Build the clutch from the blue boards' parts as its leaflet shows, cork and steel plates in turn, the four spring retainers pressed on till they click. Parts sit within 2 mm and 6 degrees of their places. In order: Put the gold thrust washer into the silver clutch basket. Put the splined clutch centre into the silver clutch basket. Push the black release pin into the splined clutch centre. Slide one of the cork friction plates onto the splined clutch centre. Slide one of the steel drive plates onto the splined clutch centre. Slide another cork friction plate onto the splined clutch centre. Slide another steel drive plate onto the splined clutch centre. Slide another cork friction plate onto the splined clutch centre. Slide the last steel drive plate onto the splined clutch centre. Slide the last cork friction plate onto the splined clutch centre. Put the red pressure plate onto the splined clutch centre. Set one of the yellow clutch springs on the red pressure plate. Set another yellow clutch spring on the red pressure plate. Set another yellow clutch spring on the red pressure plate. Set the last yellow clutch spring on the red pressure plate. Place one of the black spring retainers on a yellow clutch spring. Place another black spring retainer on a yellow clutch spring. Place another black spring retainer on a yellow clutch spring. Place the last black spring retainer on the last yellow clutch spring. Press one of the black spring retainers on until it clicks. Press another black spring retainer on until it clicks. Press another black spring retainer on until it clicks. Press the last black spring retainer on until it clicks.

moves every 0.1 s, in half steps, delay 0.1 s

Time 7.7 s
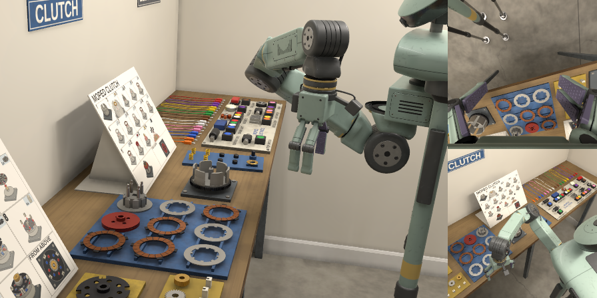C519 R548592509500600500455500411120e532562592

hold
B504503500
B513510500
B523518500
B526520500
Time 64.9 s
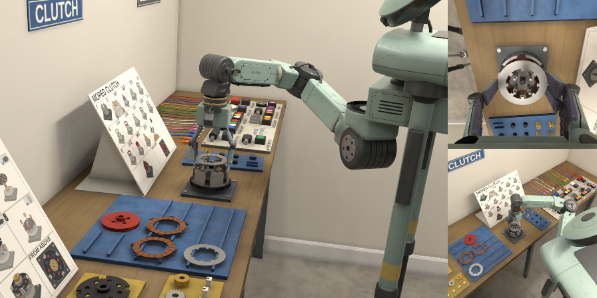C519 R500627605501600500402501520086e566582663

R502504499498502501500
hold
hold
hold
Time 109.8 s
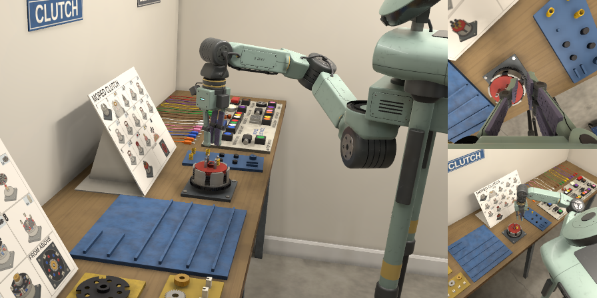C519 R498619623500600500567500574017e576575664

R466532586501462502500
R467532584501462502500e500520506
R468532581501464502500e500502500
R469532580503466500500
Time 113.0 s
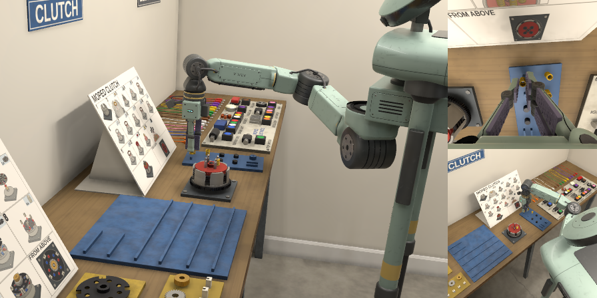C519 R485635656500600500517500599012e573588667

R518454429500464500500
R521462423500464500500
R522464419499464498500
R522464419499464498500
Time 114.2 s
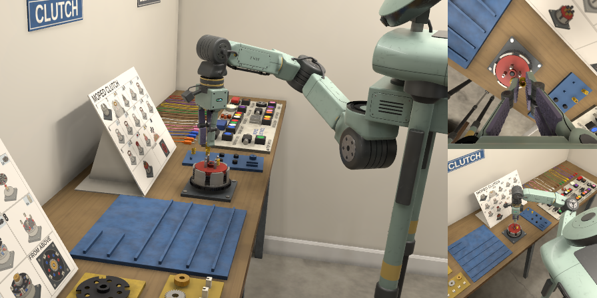C519 R497616609500600501447499585012e567577662

R502506496497498500500
hold
hold
hold
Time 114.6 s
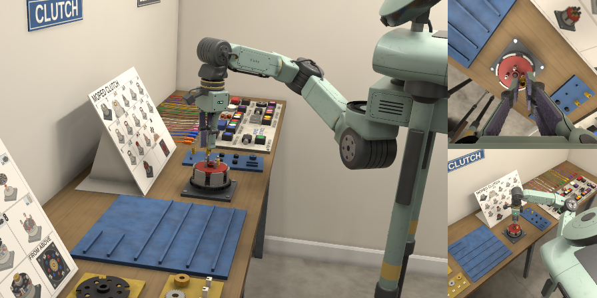C519 R498617608500600500446500584012e566579662

hold
R498512501
R498524501
R500530500
R500530500
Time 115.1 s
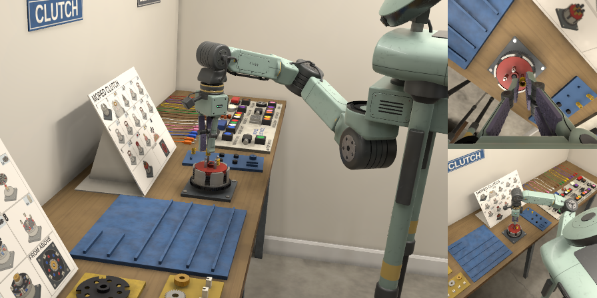C519 R497620608500600500446501584012e566580662

R500528500
R500524500
R500514500
hold
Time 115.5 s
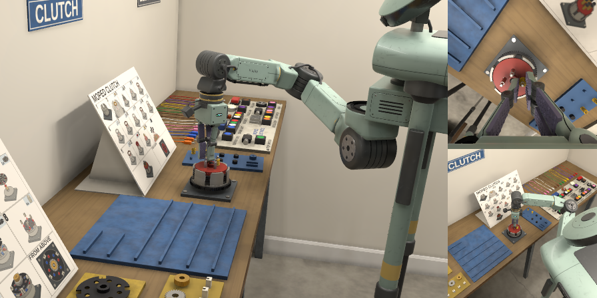C519 R497626608500600500446501584012e566583663

hold
R500500500500500500505
hold
hold
hold
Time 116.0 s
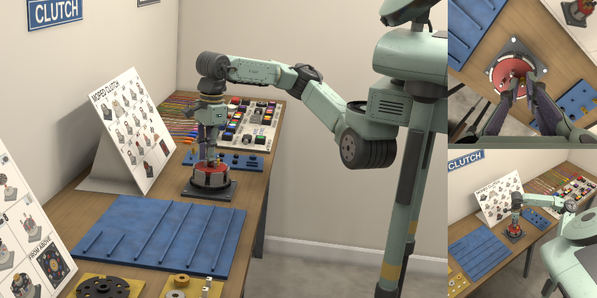C519 R497626608500600500446500584017e566583663

R500492500
R500476500
R500464516500496500500e509474495
R500462540501484502500e531462499
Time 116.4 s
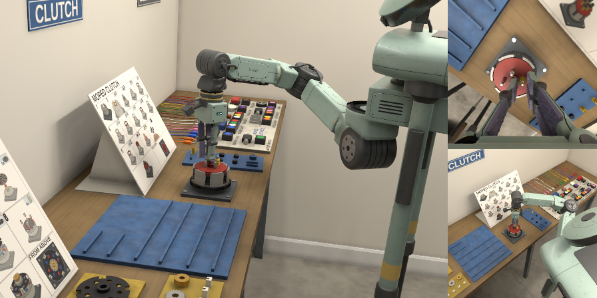C519 R497624608500600499446501584017e566582663

R500478567500476500500e536486508
R501504589500472500500e539514517
R499524602500470500500e549508516
R500530606500468500500e547508515
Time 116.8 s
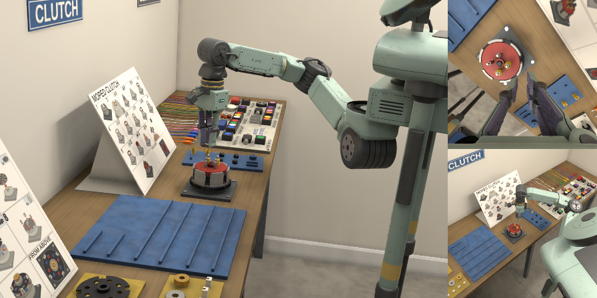C519 R497619622500600500433500574017e574580665

R500528606503468500500
R500528603501468502500
R500530606500468500500e529504506
R500528603503468500500e524496503
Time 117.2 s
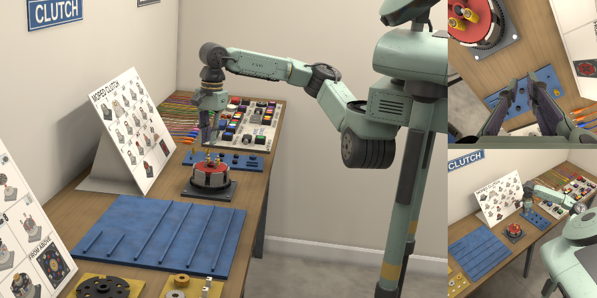C519 R497625642500600500419500559017e582584668

R500524591503472500500
R501522577501476502500
R501520555501482502500
R499518530501490502500
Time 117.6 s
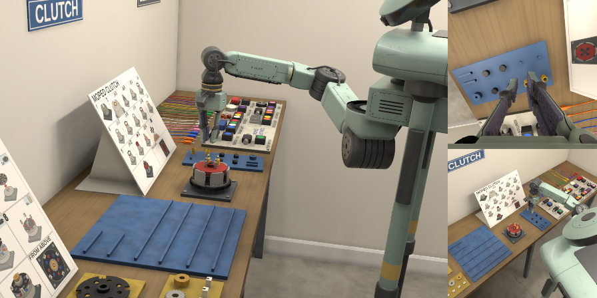C519 R497631663501600500408501539017e586586669

R498514513
R500508503
R500502500502500499500
hold
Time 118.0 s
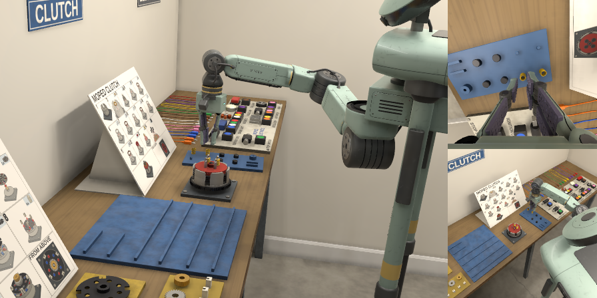C519 R497634670500600500406500533017e587588670

hold
hold
R499516498500500500504
R497530500
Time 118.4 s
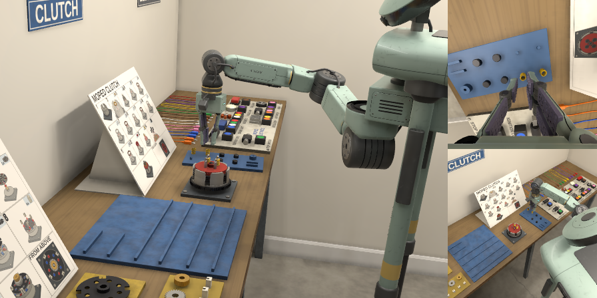C519 R497634670500600500406500533017e586587670

R498532501
R500526500
R500514500
R500504500
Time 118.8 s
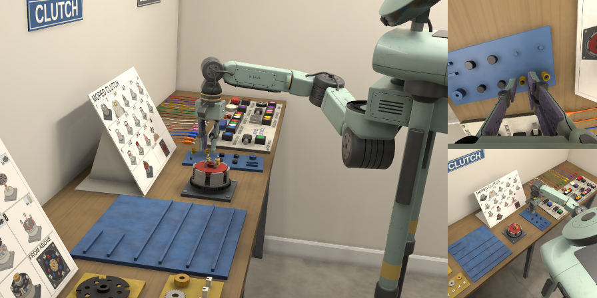C519 R497640670501600500406500533021e586590670

hold
hold
R500500500500500500489
hold
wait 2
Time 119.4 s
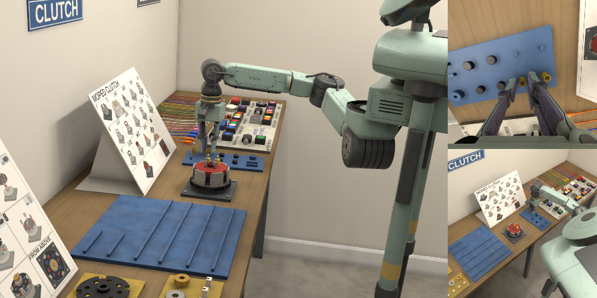C519 R497641670500600500406500533018e586591670

hold
R500500500500500500497
R500492500
R500476500500498500500
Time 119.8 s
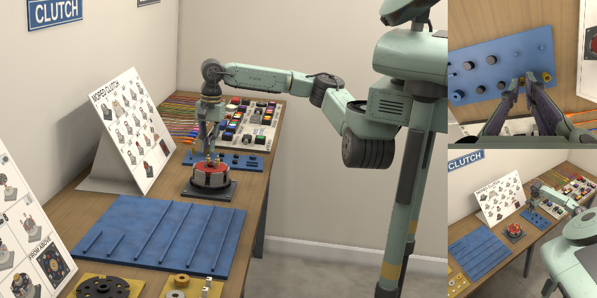C519 R497641670500600500406500533012e586591670

R499460487500490500500
R498450462500480500500
R499450435500470500500
R499460416500466500500
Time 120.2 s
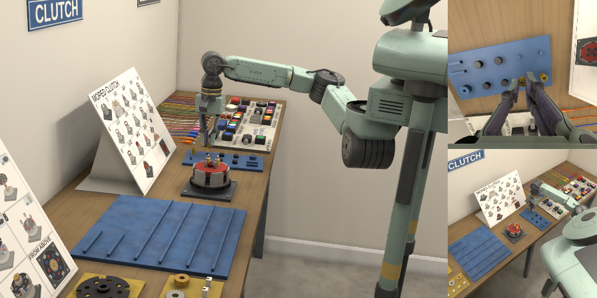C519 R497633666500600500403500526011e586587669

R499464405500464500500
R499468405500464500500
R498468403499464498500
R499468405499464498500
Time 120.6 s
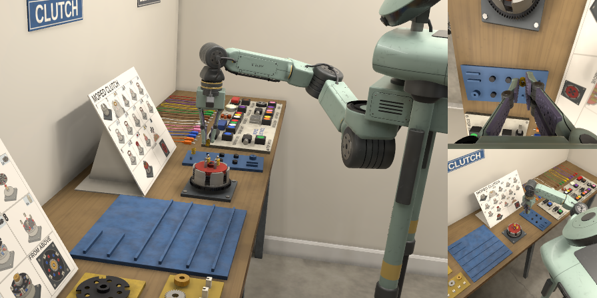C519 R497625646500600501400500499011e582583668

R498468403497464500500
R499470405497464500500
R498474406500464500500
R498480403500464500500
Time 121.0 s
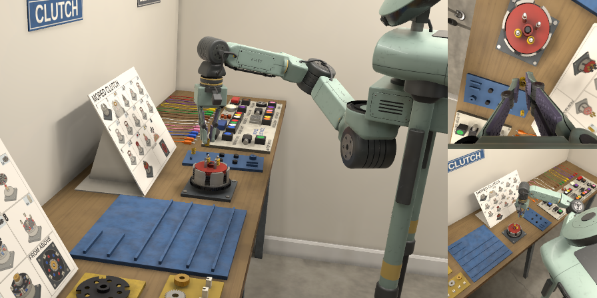C519 R497618626500600500404500472011e575579665

R499488413499470498500
R498496425499474498500
R499504445500480500500
R499510469498490501500
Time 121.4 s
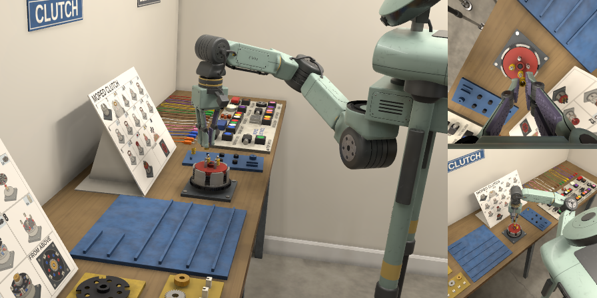C519 R496615606500600501413501450011e564577660

R499512487497496500500
hold
hold
hold
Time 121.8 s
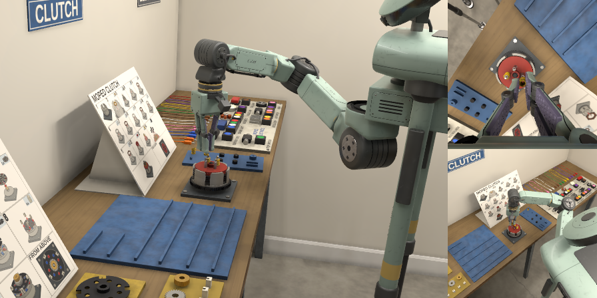C519 R496617602500600500416500446011e562577660

hold
R500500500
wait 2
R500510500
R499522498
R500530500
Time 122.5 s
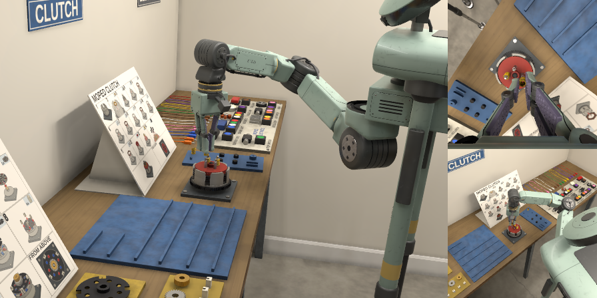C519 R496618602500600500416500446011e562578660

R500532500
R500528500
R500522500
R500512500
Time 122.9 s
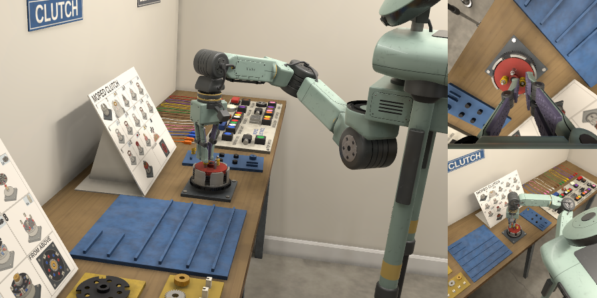C519 R496624602500600500416500446011e562581661

R500504500
hold
hold
R500500500500500500505
hold
